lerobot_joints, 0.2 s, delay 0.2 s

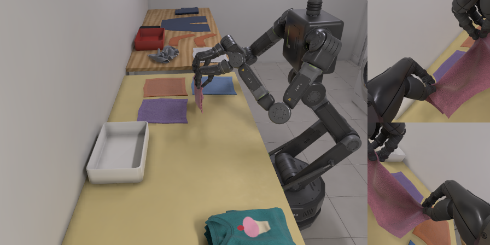R joints 39 22 -41 115 6 -76 32, 539 -81 180, 42 0 -91, 87 27 41, 0, tips 14 39 125, 22 50 126, 8 52 126, -13 47 122, -28 49 109. L joints 32 15 -31 117 2 -78 22, 535 92 180, 42 1 -91, -88 24 -41, 1, tips 17 -35 125, 22 -51 126, 7 -50 126, -13 -47 121, -28 -49 109. Torso joints 302. Base. Camera 615 1455 823, 0 -85 -53, -100 1 -3
{"right_j1.pos": 38.5, "right_j2.pos": 22.5, "right_j3.pos": -40.8, "right_j4.pos": 115.1, "right_j5.pos": 6.5, "right_j6.pos": -75.7, "right_j7.pos": 31.6, "right_grip.pos": 0, "right_thumb_x.pos": 14.3, "right_thumb_y.pos": 38.6, "right_thumb_z.pos": 124.9, "right_index_x.pos": 22.1, "right_index_y.pos": 50.3, "right_index_z.pos": 125.7, "right_middle_x.pos": 8.2, "right_middle_y.pos": 52.2, "right_middle_z.pos": 126.4, "right_ring_x.pos": -12.8, "right_ring_y.pos": 46.8, "right_ring_z.pos": 121.6, "right_little_x.pos": -27.9, "right_little_y.pos": 49.3, "right_little_z.pos": 109.4, "left_j1.pos": 31.6, "left_j2.pos": 15.5, "left_j3.pos": -31.1, "left_j4.pos": 116.5, "left_j5.pos": 2.3, "left_j6.pos": -77.6, "left_j7.pos": 21.8, "left_grip.pos": 1, "left_thumb_x.pos": 16.6, "left_thumb_y.pos": -35.3, "left_thumb_z.pos": 124.8, "left_index_x.pos": 21.7, "left_index_y.pos": -51.2, "left_index_z.pos": 126.0, "left_middle_x.pos": 7.4, "left_middle_y.pos": -50.4, "left_middle_z.pos": 126.4, "left_ring_x.pos": -12.9, "left_ring_y.pos": -46.9, "left_ring_z.pos": 121.2, "left_little_x.pos": -27.9, "left_little_y.pos": -49.3, "left_little_z.pos": 109.4, "t1.pos": 302.4, "forward.pos": 0.0, "left.pos": 0.0, "turn_left.pos": 0.0}

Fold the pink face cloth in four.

{"right_j1.pos": 38.5, "right_j2.pos": 22.4, "right_j3.pos": -40.8, "right_j4.pos": 115.3, "right_j5.pos": 6.4, "right_j6.pos": -76.0, "right_j7.pos": 31.6, "right_grip.pos": 0, "right_thumb_x.pos": 20.3, "right_thumb_y.pos": 79.1, "right_thumb_z.pos": 103.0, "right_index_x.pos": 18.6, "right_index_y.pos": 28.1, "right_index_z.pos": 114.7, "right_middle_x.pos": 5.1, "right_middle_y.pos": 39.8, "right_middle_z.pos": 119.8, "right_ring_x.pos": -12.8, "right_ring_y.pos": 46.8, "right_ring_z.pos": 121.6, "right_little_x.pos": -27.8, "right_little_y.pos": 49.8, "right_little_z.pos": 109.4, "left_j1.pos": 31.5, "left_j2.pos": 15.5, "left_j3.pos": -31.1, "left_j4.pos": 116.6, "left_j5.pos": 2.4, "left_j6.pos": -77.6, "left_j7.pos": 21.8, "left_grip.pos": 0, "left_thumb_x.pos": 20.3, "left_thumb_y.pos": -74.7, "left_thumb_z.pos": 104.6, "left_index_x.pos": 18.3, "left_index_y.pos": -27.1, "left_index_z.pos": 114.3, "left_middle_x.pos": 5.0, "left_middle_y.pos": -37.6, "left_middle_z.pos": 119.2, "left_ring_x.pos": -12.9, "left_ring_y.pos": -47.6, "left_ring_z.pos": 121.1, "left_little_x.pos": -27.8, "left_little_y.pos": -49.3, "left_little_z.pos": 109.4, "t1.pos": 302.5, "forward.pos": 0.0, "left.pos": 0.2, "turn_left.pos": 0.0}
